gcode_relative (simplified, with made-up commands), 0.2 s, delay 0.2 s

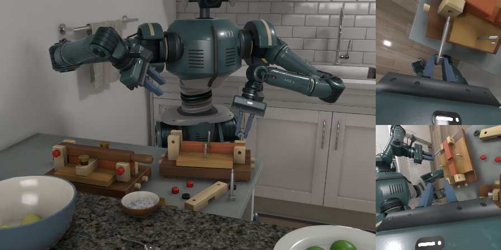R 407 -257 280, -26 71 -65, 66 -36 -65, 28. L 312 39 76, 15 -31 -94, -40 -89 23, 19. Base. Camera 1537 -494 543, -91 26 -31, 27 96 -1

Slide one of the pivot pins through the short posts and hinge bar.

T2 G91 G1 X4.6 Y-2.1 Z0.6 A0.0 B0.0 C0.0 S0.1
